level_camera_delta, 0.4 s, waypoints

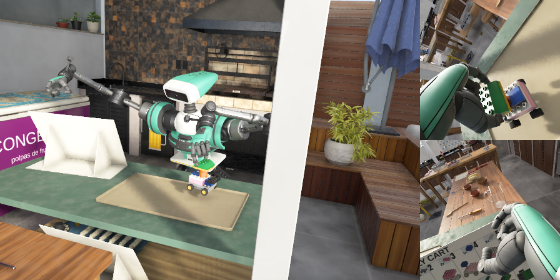R -703 229 1556, 57 57 -59, -72 1 -69, 22, tips 16 21 106, 17 73 107, 6 44 74, -10 40 66, -22 39 59. L -5 411 1236, 23 97 -10, 43 -1 90, 36, tips 13 -14 124, 17 -86 124, 6 -45 62, -10 -43 56, -22 -41 51. Base. Camera 568, 2 25 97, 100 -7 0

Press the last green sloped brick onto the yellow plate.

R500500500500500500501t500500500m500500500r500500500l500500499 L605499470499557500485t505455485i504551483m500500500r499500500l501501501
